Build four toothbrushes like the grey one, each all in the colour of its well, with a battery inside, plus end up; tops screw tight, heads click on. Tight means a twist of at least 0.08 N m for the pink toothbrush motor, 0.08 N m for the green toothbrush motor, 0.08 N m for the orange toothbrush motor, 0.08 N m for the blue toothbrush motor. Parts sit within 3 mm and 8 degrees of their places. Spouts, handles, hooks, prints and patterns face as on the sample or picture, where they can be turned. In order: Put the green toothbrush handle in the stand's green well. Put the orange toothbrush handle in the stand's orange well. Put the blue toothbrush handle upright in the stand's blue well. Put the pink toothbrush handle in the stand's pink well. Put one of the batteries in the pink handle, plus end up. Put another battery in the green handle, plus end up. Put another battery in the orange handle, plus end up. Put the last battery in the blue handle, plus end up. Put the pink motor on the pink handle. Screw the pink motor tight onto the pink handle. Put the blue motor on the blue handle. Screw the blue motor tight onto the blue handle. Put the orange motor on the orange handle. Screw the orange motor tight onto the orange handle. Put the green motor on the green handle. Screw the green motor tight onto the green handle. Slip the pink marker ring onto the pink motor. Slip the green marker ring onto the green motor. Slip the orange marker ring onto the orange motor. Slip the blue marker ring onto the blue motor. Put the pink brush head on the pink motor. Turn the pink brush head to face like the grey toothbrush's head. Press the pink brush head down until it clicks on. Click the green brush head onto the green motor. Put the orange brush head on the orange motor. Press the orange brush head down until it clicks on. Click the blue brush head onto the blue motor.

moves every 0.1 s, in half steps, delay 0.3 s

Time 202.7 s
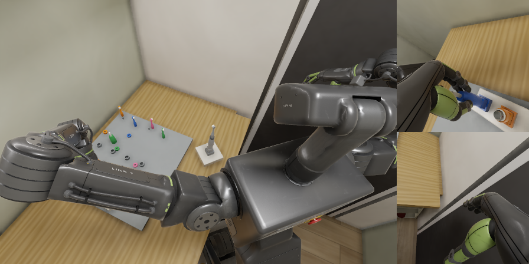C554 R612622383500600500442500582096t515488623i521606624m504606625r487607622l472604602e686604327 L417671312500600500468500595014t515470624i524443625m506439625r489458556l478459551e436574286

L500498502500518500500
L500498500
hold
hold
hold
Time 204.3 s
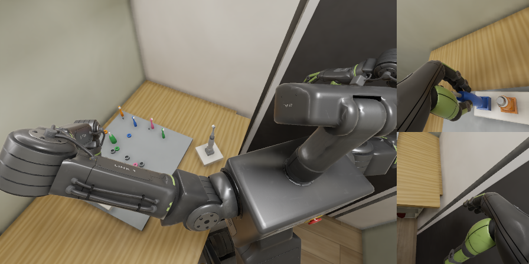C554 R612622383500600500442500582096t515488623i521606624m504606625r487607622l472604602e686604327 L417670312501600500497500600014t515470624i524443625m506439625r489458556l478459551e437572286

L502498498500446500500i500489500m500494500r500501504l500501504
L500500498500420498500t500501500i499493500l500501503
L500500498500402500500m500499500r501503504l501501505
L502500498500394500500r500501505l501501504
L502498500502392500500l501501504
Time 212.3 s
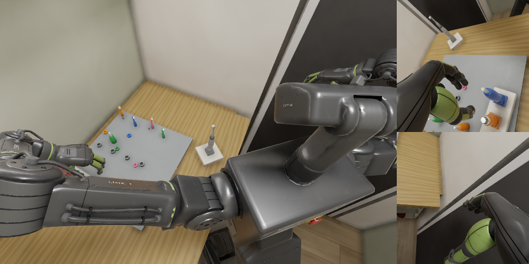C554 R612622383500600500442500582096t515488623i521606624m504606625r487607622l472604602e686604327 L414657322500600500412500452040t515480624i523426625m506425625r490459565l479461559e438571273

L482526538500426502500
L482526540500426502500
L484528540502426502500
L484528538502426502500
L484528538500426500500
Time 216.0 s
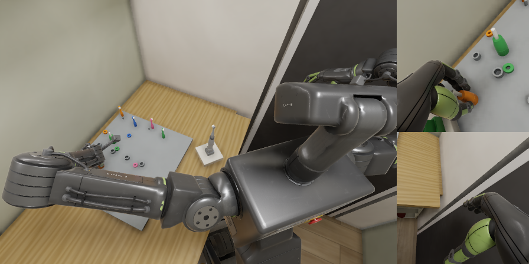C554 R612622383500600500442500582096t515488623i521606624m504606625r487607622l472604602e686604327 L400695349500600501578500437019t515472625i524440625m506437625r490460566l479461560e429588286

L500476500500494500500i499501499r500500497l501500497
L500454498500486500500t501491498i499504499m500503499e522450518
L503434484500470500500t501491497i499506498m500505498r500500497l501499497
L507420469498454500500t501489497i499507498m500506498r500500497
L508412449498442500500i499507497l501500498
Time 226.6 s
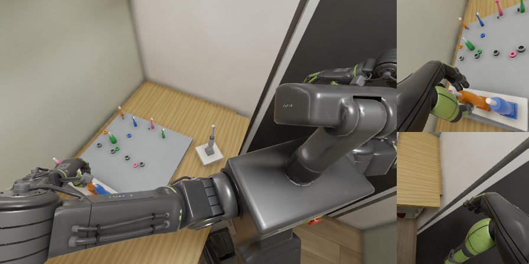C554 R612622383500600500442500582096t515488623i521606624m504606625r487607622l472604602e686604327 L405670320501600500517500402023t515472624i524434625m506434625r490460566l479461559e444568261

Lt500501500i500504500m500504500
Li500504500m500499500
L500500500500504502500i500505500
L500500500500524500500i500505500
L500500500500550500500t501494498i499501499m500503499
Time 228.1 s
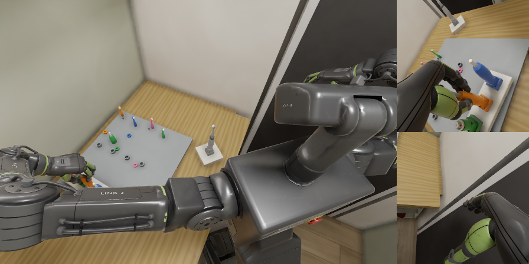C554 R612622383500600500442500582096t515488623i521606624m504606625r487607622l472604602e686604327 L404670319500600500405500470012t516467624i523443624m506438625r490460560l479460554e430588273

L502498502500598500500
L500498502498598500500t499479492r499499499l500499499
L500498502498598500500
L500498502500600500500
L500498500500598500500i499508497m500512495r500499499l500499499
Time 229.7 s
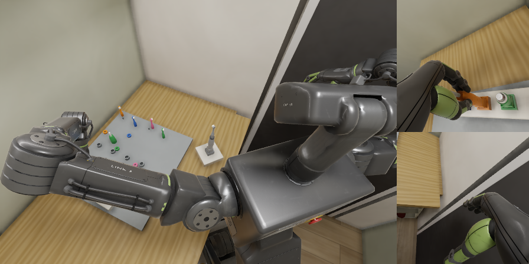C554 R612622383500600500442500582096t515488623i521606624m504606625r487607622l472604602e686604327 L403670319500600500507500600013t515468624i523443625m506437625r490457555l478458551e433579290

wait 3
L500498500t499493498i500502499m500505498
Lt500501500i500501500m500501500
Lt500502500i500498500m500498500
L500498498500496500500t500504500i500495500m500496500
L500498498500474500500t500506500i500489500m500493500r500501502l500501501
L500498498500448500500r500502506l501503503
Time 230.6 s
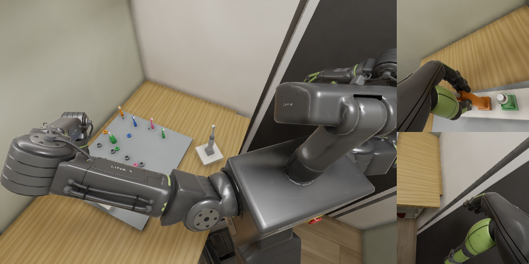C554 R612622383500600500442500582096t515488623i521606624m504606625r487607622l472604602e686604327 L404670319500600500507500600015t515469624i524443625m506437625r490457555l478458551e433579289

L500498498500422500500m500498500r500501504l501502506
L502498500500406500500t500501500r500503504l500501504
L502500498500398500500i500499501r500501505l500500502
L502500498500396500500l500500502
L502498498500396500500
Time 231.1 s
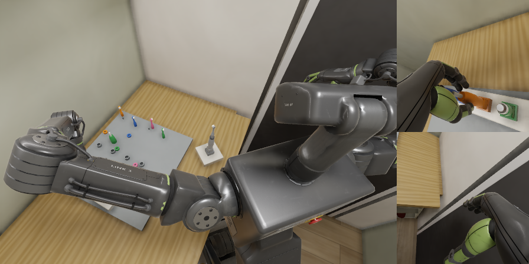C554 R612622384500600500442500582096t515488623i521606624m504606625r487607622l472604602e686604327 L404670319500600500463500593029t515475624i524432625m506430625r490459560l479460555e431584291

L502496498502396500500r500500502
L502498498502398500500l500500502
L504498499500398500500r500500501
L504498501500396500500e511488433
L506498503500396500500
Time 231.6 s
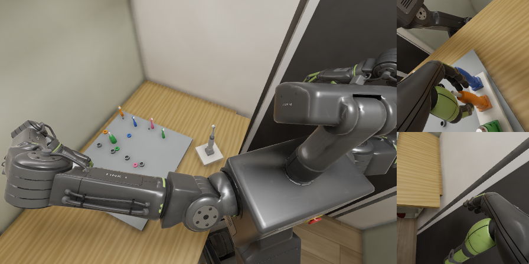C554 R612622384500600500442500582096t515488623i521606624m504606625r487607622l472604602e686604327 L404670319500600500402500522030t515475624i524431626m506431625r490460565l478460557e428590281

L504498503500398500500l501501501
L502498500500398500500
L502498500500396500500
L502498500500400502500
L500498500500414502500
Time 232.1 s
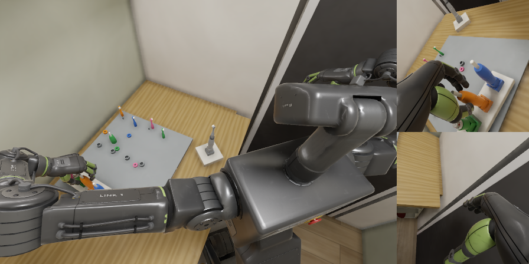C554 R612622383500600500442500582096t515488623i521606624m504606625r487607622l472604602e686604327 L405670319500600500426500432030t515475624i524431626m506431625r490460566l479461560e434582265

L498498500500434502500
L498500502500462500500
L500500502
hold
hold
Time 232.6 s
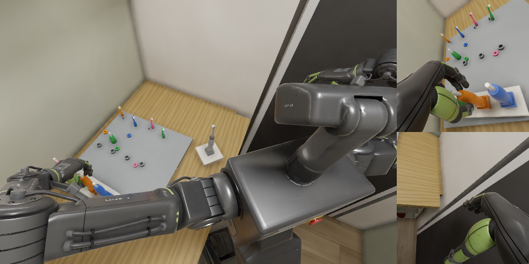C554 R612622383500600500442500582096t515488623i521606624m504606625r487607622l472604602e686604327 L405670319500600500495500400030t515475624i524431626m506431625r490460566l479461560e442571260

hold
hold
L502498502
L501498504
hold
L500498502
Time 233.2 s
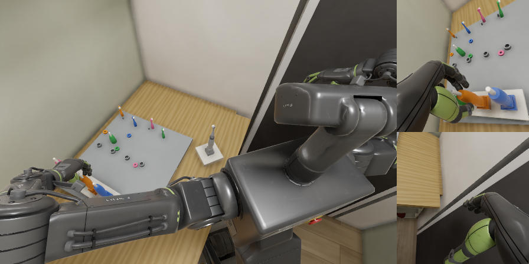C554 R612622383500600500442500582096t515488623i521606624m504606625r487607622l472604602e686604327 L405670319501600500497500400030t515475624i524431626m506431625r490460566l479461560e442571260

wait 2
L500500502t500495500i500506500m500505500
hold
Li500507500m500505500
L500500500t500496500i500507499m500505500
Lt500496500i500506499m500505500
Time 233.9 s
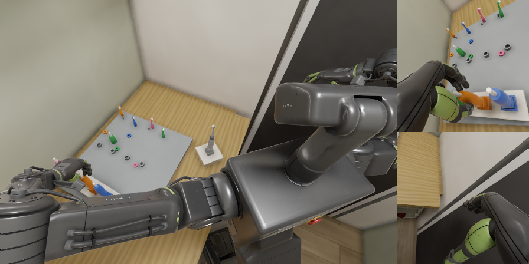C554 R612622383500600500442500582096t515488623i521606624m504606625r487607622l472604602e686604327 L405670320501600500496500400022t515472624i524435626m506434625r490460566l479461560e442571261

Lt500501500i500506500m500505500
Lt500495498i499502499m500502499l500500499
L500500502500504500500t501485495i499506498m500505497r500500498l500500498
L500500500500524500500t502475491i498508496m500508495r500500497l501500497
L500498500500550500500t503476491i498510496m500510495r500500497
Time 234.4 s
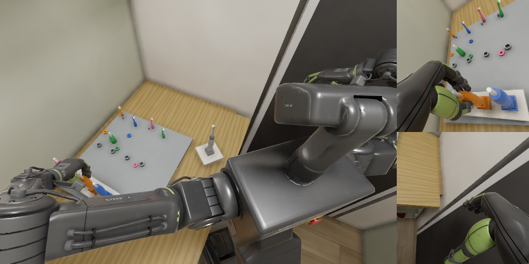C554 R612622383500600500442500582096t515488623i521606624m504606625r487607622l472604602e686604327 L405670320501600500497500400017t515472625i524442626m506439626r490460566l479461560e442571261

L500498500500574500500t502477492i498511496m499511495r500500497l501499497
L500498500500592500500r500500497
L500500500500600500500r500500497l500500498e462554536
L500500500498600500500r500500497l500500498
L500500500498600500500
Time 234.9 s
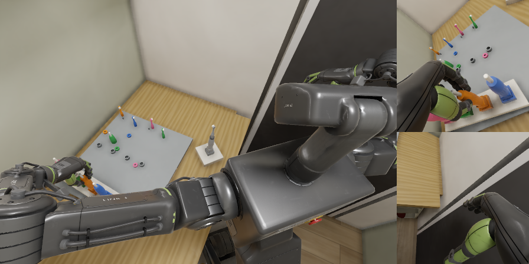C554 R612622383500600500442500582096t515488623i521606624m504606625r487607622l472604602e686604327 L405670319500600500447500415013t515468624i524441625m506438625r490460562l479460555e436579264

L500498498498600500500r500499497l500499498
L500498498500600500500e482526562
L500498500500600500500
L500498502500602500500r499499499l500499499
L500498502500602500500
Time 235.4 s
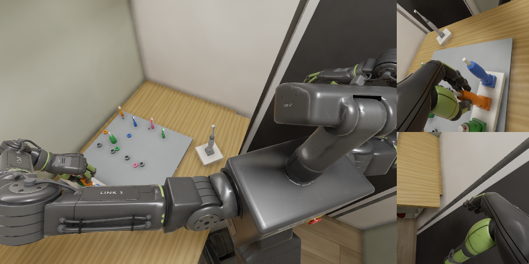C554 R612622383500600500442500582096t515488623i521606624m504606625r487607622l472604602e686604327 L404670319500600500400500493013t515468624i524441625m506438625r490460558l479460553e428591276

L500498502500602500500
L500498502500600502500i497512495r500499499l500499499
L500498502500600502500
L500498500500598500500
L500498500500584500500
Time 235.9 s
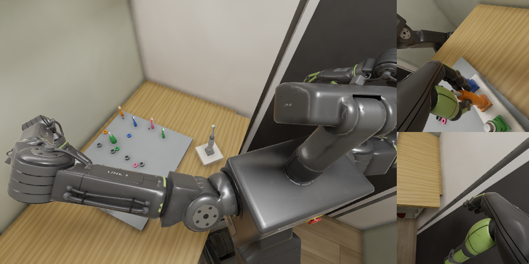C554 R612622384500600500442500582096t515488623i521606624m504606625r487607622l472604602e686604327 L404670319500600500436500577013t515468624i524441625m505438625r490459557l478458552e430587290

L500498500500564500500
L500498500500536500500
hold
hold
hold
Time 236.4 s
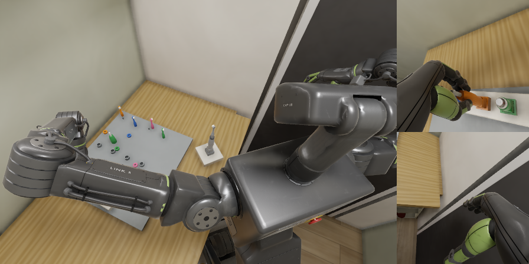C554 R612622383500600500442500582096t515488623i521606624m504606625r487607622l472604602e686604327 L403670319500600500498500600013t515468624i523441625m505438625r490458556l478458551e432582289

hold
L500498498
hold
hold
Lt501478492r500499499
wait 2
Lt501489497i499506498m500506498
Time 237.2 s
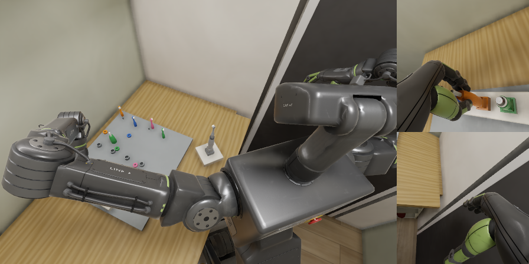C554 R612622383500600500442500582096t515488623i521606624m504606625r487607622l472604602e686604327 L403670319500600500498500600013t515468624i523442625m505438625r490458556l478458551e432582289

L502496498t501500500i500499500m500501500r500501500
Lt500502500i500498500m500498500
L500496498500496500500t500504500i500496500m500496500
L500498498500476500500t500506500i500491500m500493500r500501502l500501501
L500498500500450500500r500501506l501503503
L502500500500426500500t500503500m501497500r500501505l500502504
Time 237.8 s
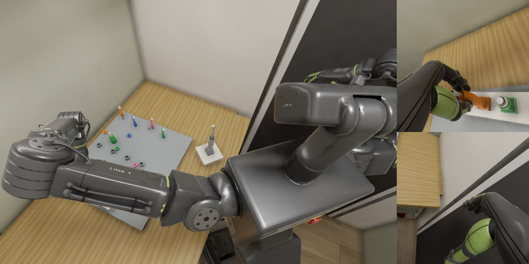C554 R612622383500600500442500582096t515488623i521606624m504606625r487607622l472604602e686604327 L403670319500600501498499600018t515471624i523440625m505437625r490458556l478458551e432581289

L502500498500410500500l500500505
L502498498500404500500r500499504l500501504
L502498498500404500500l501501504
L502498498500402500500r500499503l501501503
L502498498502402500500t500499500r500500502
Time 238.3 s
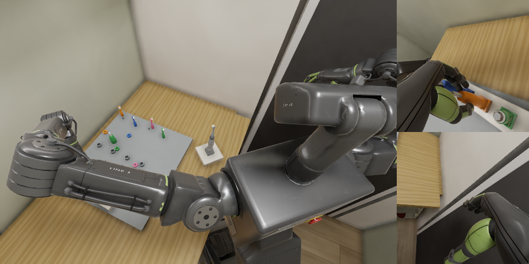C554 R612622384500600500442500582096t515488623i521606624m504606625r487607622l472604602e686604327 L404670319499600500441500581030t515476624i523431625m506431625r490460561l478460556e430587290

L502498498502402500500
L502498498500402500500r500501501
L504498501500402500500e510490435
L506498503500404500500
L504498503500404500500
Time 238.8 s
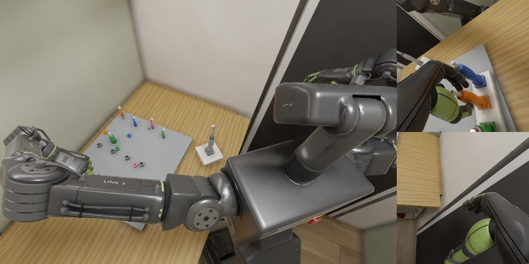C554 R612622383500600500442500582096t515488623i521606624m504606625r487607622l472604602e686604327 L404670319500600500400500502029t515475624i523431625m506431625r490459565l479461559e428592276

L502498500500402500500
L502498500500402500500
L502498500500402502500
L500498500500402502500
L498498502500406502500
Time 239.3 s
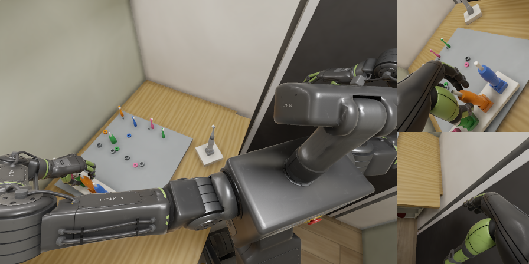C554 R612622383500600500442500582096t515488623i521606624m504606625r487607622l472604602e686604327 L405670319500600500437500422029t515475624i523431625m506431625r490460566l479461559e435580263

L498500502500420502500
L500500502500438502500
L500498502500466500500
L498498502500488500500
hold
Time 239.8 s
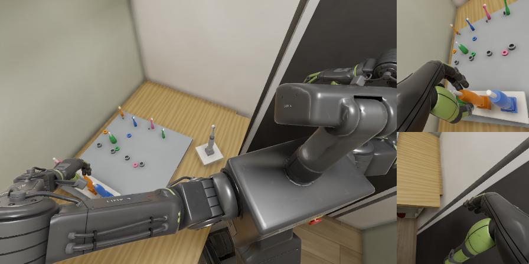C554 R612622383500600500442500582096t515488623i521606624m504606625r487607622l472604602e686604327 L405670319501600499516499401029t515475624i523431625m506431625r490460566l479461559e444568260

hold
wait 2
L502498502
L501500504
hold
hold
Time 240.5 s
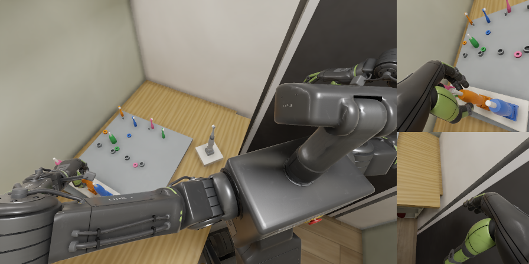C554 R612622383500600500442500582096t515488623i521606624m504606625r487607622l472604602e686604327 L404670319501600500526499403029t515475624i523431625m506431625r490460566l479461559e444568260

hold
L502496500t500496500i500505500m500505500
hold
Li500505500m500505500
L500502500t500497500i500505500m500505500
Lt500497500i500505500m500505500
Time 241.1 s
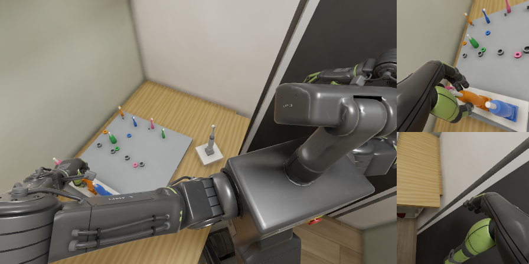C554 R612622383500600500442500582096t515488623i521606624m504606625r487607622l472604602e686604327 L405670320501600500525499403023t515472624i523434625m506434625r490460566l479461559e444568260

Li500505500m500502500
Lt500502500i500505500m500499500
L502500502500504500500t500497499i500502499m500503499
L502500502500528500500t501487497i499505498m499508497r500500498l500500498
L500500500500554500500t502481494i499507497m499510496r500500497
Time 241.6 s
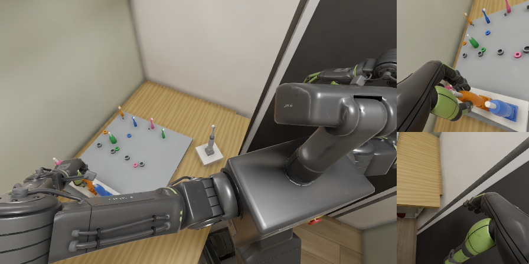C554 R612622383500600500442500582096t515488623i521606624m504606625r487607622l472604602e686604327 L405670320501600500525499403018t515471624i524440626m506438626r490460566l479461559e444568260

L498500500500580500500t501482495m500508497l501500497
L500500500500598500500r500500497
L500500498500606500500t500483495i498508497m500509496r500500497l501499497
L500500498500608500500t500481494i498509497m499511496
L500500500498608500500t500479492i498510496m499512494r500500497l500500498
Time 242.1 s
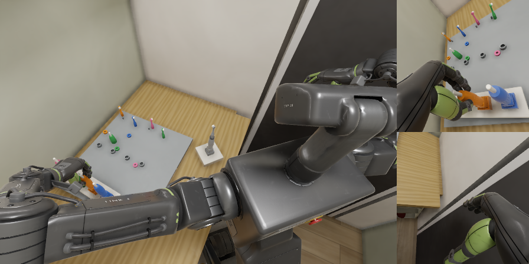C554 R612622383500600500442500582096t515488623i521606624m504606625r487607622l472604602e686604327 L405670320500600500469500405014t516469624i524441625m506439625r490460563l479461557e438576261

L500500500498608500500t500478492i498511496l500500498e464562549
L500500498498606500500m500512494r499499497l500500498
L500500498498604500500l500499498e479528568
L500500500498598500500
L500500502498590500500
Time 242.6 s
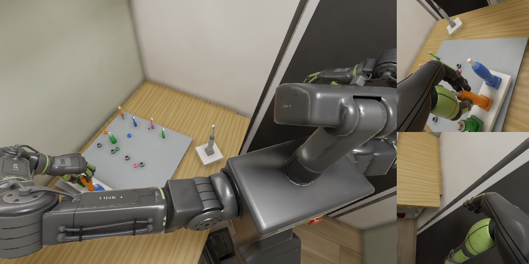C554 R612622383500600500442500582096t515488623i521606624m504606625r487607622l472604602e686604327 L404670319499600500403499475013t516469624i524442625m506439625r490460558l479460553e429592272

L500500502500586500500r500499499l500499499
L500500502500586500500
L500500502500586500500t500480493i498509497m499512495r500499499
L500500500500584500500t500482494i498507497m499511495r500499499
L500500500500584500500t499484495m500510496
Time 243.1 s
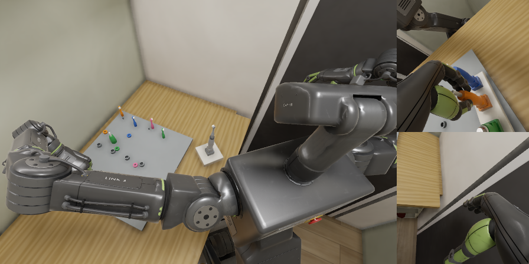C554 R612622384500600500442500582096t515488623i521606624m504606625r487607622l472604602e686604327 L404670319500600500418500557013t516469624i524442625m506439625r490458557l478459551e428590287

L500500500500584502500t498485495i498507498m500509496
L500500502500584502500t497483494
L498500502500580500500t496481494i498509497m500510496
L498500502500556500500t495479492i498511495m500511495
L500500500500530500500t495479492i498511496m500512495
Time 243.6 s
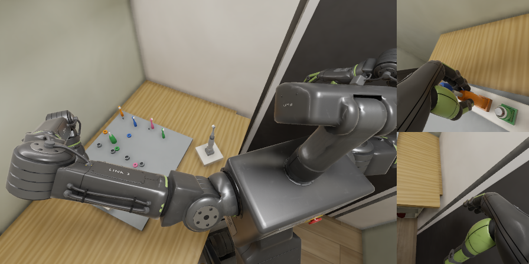C554 R612622384500600500442500582096t515488623i521606624m504606625r487607622l472604602e686604327 L404670319500600500482500598013t519468624i523441625m505440625r490457556l478459551e431584289

L500500500500518500500t493479492
L500500500500498500500
hold
Lt491480492i499510496m501512494
hold
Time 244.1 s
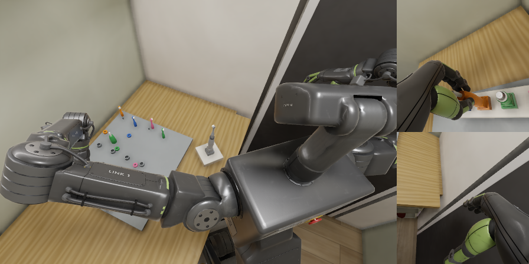C554 R612622383500600500442500582096t515488623i521606624m504606625r487607622l472604602e686604327 L404670319500600500510500600012t520467624i523442625m505440625r490457556l478459551e431582287

hold
L500498502t493484495i499507498m500509496
Lt497494499i499502500m500503499
Lt500501500i500499500m499499500
L500498500t500503500i500497500m500497500
Lt500505500i500495500m500495500
L500494500t497507500i500491500m500492500r500500503l500500503
L500470500t496505500m500494500r500501504l500501503
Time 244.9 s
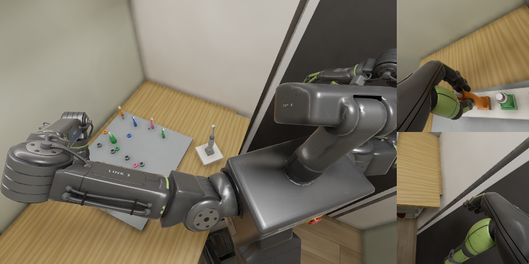C554 R612622383500600500442500582096t515488623i521606624m504606625r487607622l472604602e686604327 L403670319500600500508500600015t520469624i524441625m505438626r490457556l478459551e431582287

L502440500t496502500m500497500r500502507l501502506
L502410500m501500500r500501504l500501503
L502388498r500500504l500500503
L500380498t499500500r500500502l500500502e532446487
L500386498r500500502e540438500
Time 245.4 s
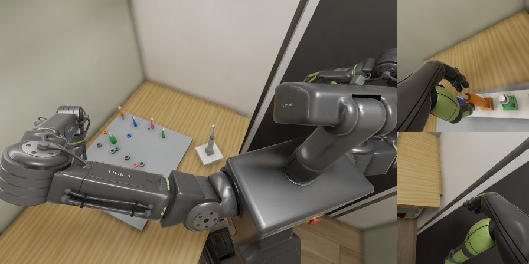C554 R612622384500600500442500582096t515488623i521606624m504606625r487607622l472604602e686604327 L403659319500600501508499600029t516475624i524432625m506431625r490459562l478460556e434577284

L502410500r500500502e534452503
L502434502r500500502l501500501
L500466500r500501501
Lr500501501
Ll500501501
